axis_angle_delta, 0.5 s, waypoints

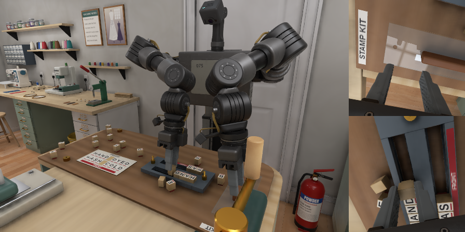R 593 -7 61, 15 -2 -99, -98 12 -15, 23. L 659 214 86, 4 14 -99, -99 13 -2, 40. Base. Camera 1159 269 433, -86 -40 -30, -41 91 -2

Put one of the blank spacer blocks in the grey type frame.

right position: -0.2 0.1 -0.8; rotation: -0.04 1.00 0.02 1.1; gripper: 1.9
left rotation: -0.06 -0.92 0.39 0.1
base: 0.0 0.0 0.0
